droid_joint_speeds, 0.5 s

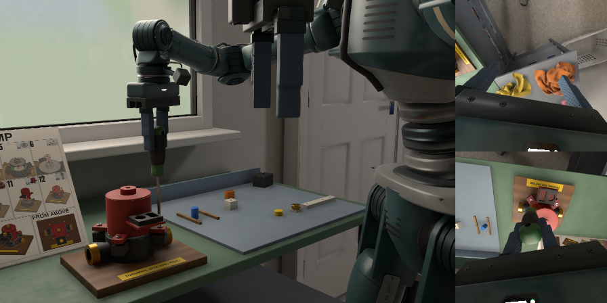R joints 67 36 -67 96 72 -101 91, 482 -165 255, 0 0 -100, 60 80 0, 31. L joints 102 72 -90 127 100 -97 56, 345 282 365, 0 0 -100, 0 100 0, 110. Torso joints 493. Base. Camera 451 739 393, -12 -98 -17, -99 13 0

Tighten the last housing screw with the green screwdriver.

[0.13, 0.00, -0.18, -0.01, 0.09, 0.10, -2.20, 0.80, 0.00, 0.00, 0.00, 0.00, 0.00, 0.00, 0.00, 0.00, 0.000, 0.000, 0.000, 0.000]
